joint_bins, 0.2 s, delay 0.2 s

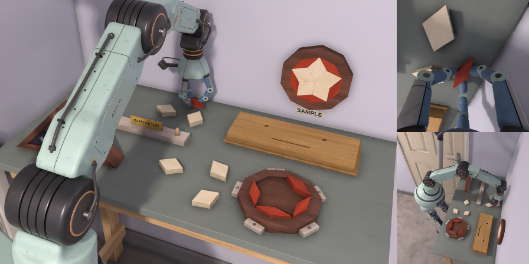R joints -20 43 63 -3 64 15, 579 212 909, 0 0 -100, 100 9 0, 27, tips 0 -21 146, 18 12 146, -19 12 145. Torso joints 235. Base. Camera -283 -524 1621, 62 51 -59, 64 -77 1

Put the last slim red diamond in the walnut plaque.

135 100 170 127 93 114 23 128 128 128 128 128 128 128 128 128 128 128 128 128
